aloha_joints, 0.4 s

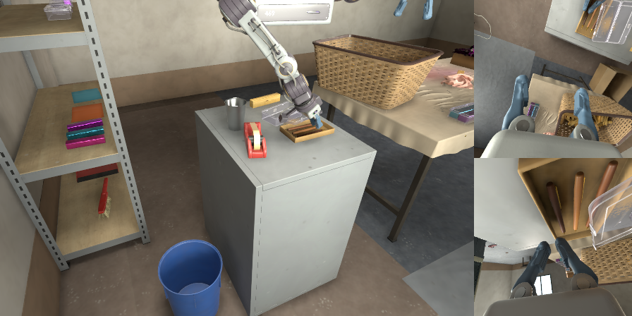R joints 87 7 43 83 10 -17 68, 342 29 760, -16 56 -82, -96 -27 0, 9. L joints 155 38 43 109 73 -43 78, 355 254 1093, 4 -3 -100, -94 -35 -2, 72. Torso joints 475. Base. Camera 1170 -370 1204, -82 12 -56, 15 99 0
[2.710, 0.667, 0.742, 1.908, 1.267, -0.759, 1.368, 1.00, 1.515, 0.121, 0.756, 1.448, 0.182, -0.298, 1.186, 0.12, 0.475, 0.000, 0.000, 0.000]

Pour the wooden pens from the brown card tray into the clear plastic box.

[2.710, 0.667, 0.742, 1.907, 1.267, -0.759, 1.367, 1.00, 1.414, 0.077, 0.727, 1.306, 0.150, -0.334, 1.144, 0.14, 0.475, 0.000, 0.000, 0.000]
